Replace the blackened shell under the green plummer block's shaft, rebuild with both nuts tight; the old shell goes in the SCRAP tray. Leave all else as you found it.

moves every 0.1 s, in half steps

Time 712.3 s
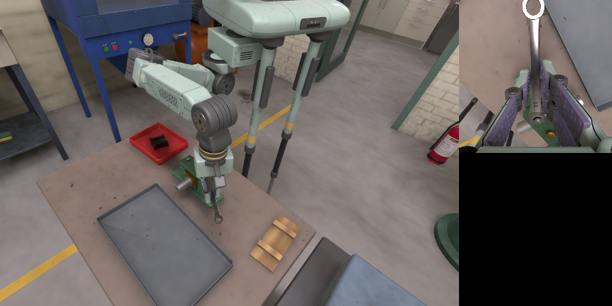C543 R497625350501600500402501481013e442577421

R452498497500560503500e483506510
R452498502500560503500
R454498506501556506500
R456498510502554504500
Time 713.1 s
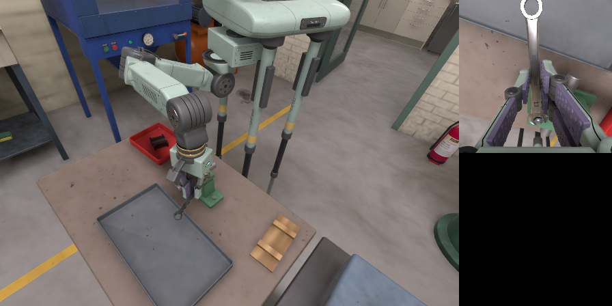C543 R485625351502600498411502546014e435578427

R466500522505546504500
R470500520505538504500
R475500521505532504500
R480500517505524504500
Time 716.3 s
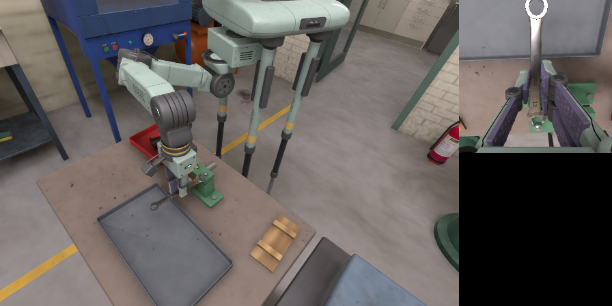C543 R476625351499600500431499573013e433580429

hold
R503474500500498500500
R507452498500490500500
R526442492500466500500
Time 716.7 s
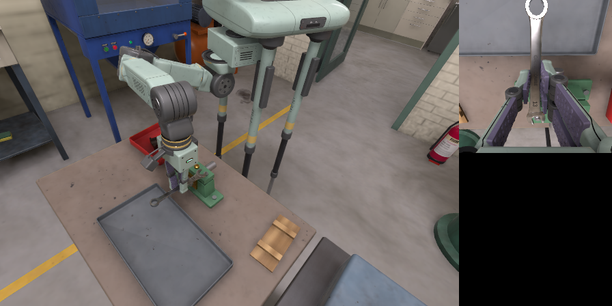C543 R477618351499600500427500569013e434578428

R542456486500440500500
R556478482500424500500
R560500482500416500500
R561516481500414500500
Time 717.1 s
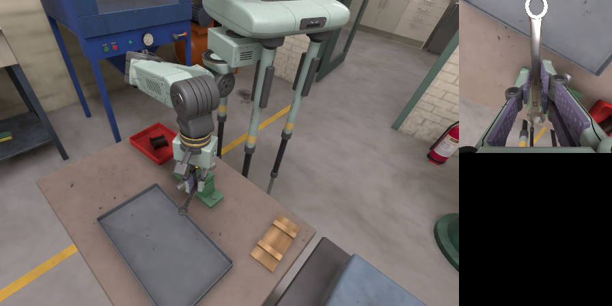C543 R489615347499600500402499520013e441578421

R561520481500414500500
R561522481500412500500
R561522481498412499500
R563522482500412497500
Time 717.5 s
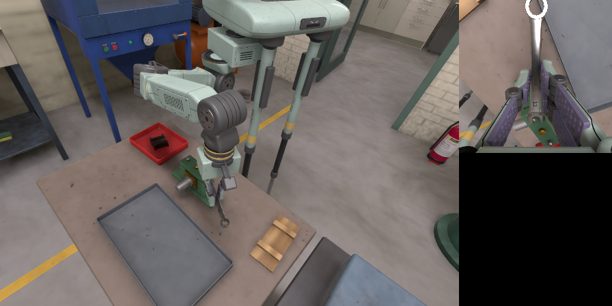C543 R501620343500600500409500459013e448583414

R563522482500412500500
R564522480500412500500
R561522481500414500500
R561522481498412499500
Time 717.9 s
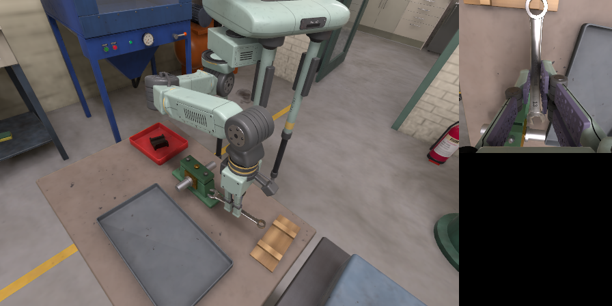C543 R513624340500600500443500418013e458587407

R561522481498412499500
R563522482500412500500
R564520480500412500500
R561520481500412500500
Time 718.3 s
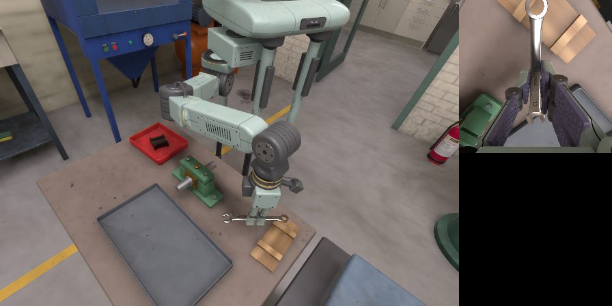C543 R527629335500600501510501400013e469590401

R561522481498412499500
R563522482498412499500
R560520482498416499500
R549516484500428500500
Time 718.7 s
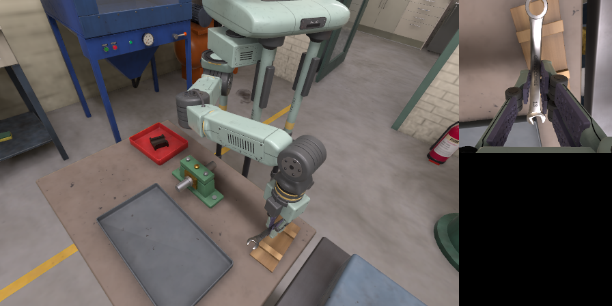C543 R540633331500600501566500425013e481593398

R536514489500446500500
R519506494498472499500
R507502498498490499500
R500498500
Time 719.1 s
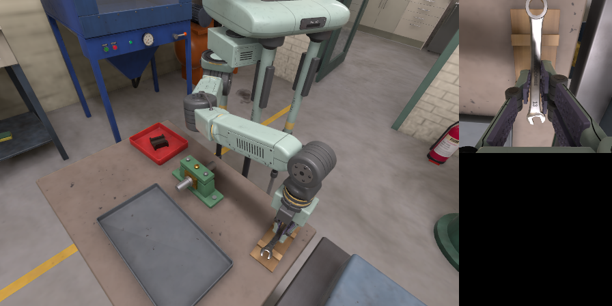C543 R543635330500600500578500438013e486594397

hold
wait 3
R498498499
hold
hold
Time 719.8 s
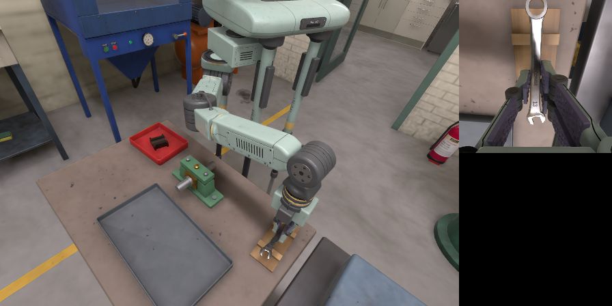C543 R543635330501600500578500438013e486594397

hold
R500516503
R500532503500498500500
R499538502
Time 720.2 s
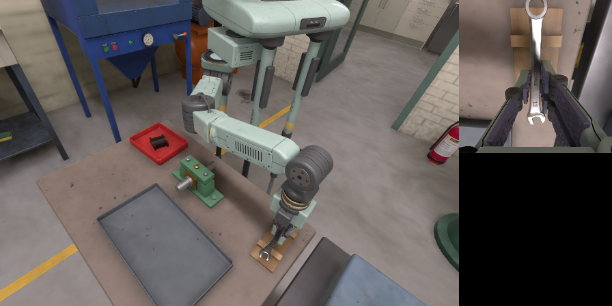C543 R543639330500600500579500438013e485596397

R500532500
R500526500
R500520500
R500512500
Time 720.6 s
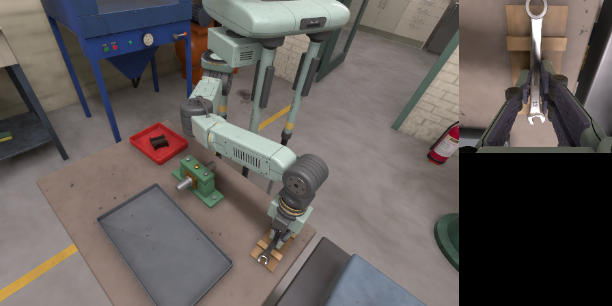C543 R543644330500600500579500438013e483599396

R500504500500500500517
hold
R500502500
hold
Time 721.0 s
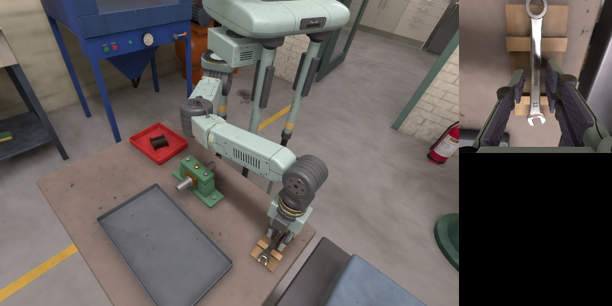C543 R543644330500600500579500438030e483599396

hold
hold
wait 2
R500480500
R499458502497500500540
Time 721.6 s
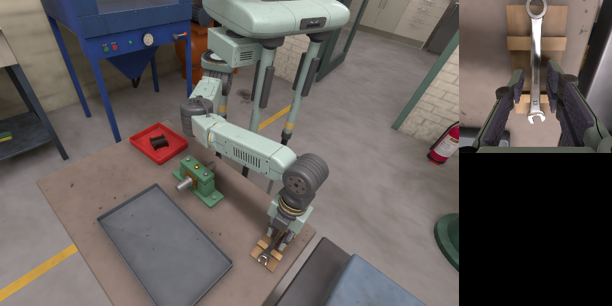C543 R543642330501600500579500438030e483598396

R498436509490500497540
R497428515479502492540e448476514
R491424523462504487540
R488426533447504484540
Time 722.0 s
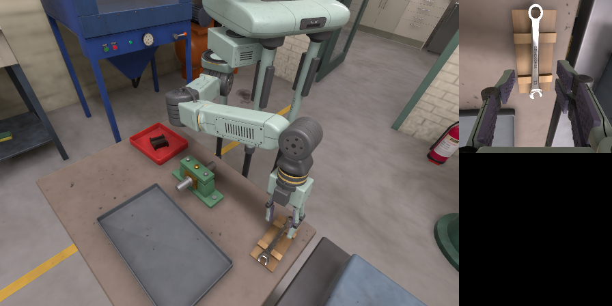C543 R542627334506598480577482439059e473593399

R486426542440502481540
R488426543437498481540
R492438538449496485540
R496454529463494490539
